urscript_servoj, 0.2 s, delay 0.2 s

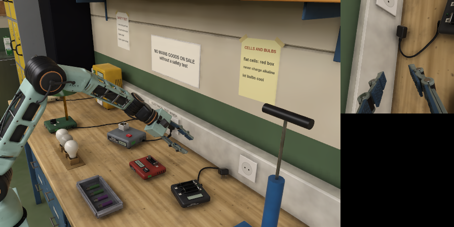R joints 17 28 25 99 104 -28 138, 718 -50 124, 69 -26 -68, -72 -36 -60, 54. Torso joints 283. Camera 51 -917 697, 52 77 -37, 83 -56 0
servoj([0.2915, 0.4890, 0.4382, 1.7289, 1.8148, -0.4871, 2.4053])
rq_move(155)
set_torso([0.283])

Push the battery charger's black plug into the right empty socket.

servoj([0.5392, 0.7318, 0.6108, 1.3494, 2.3107, -0.6616, 2.0344])
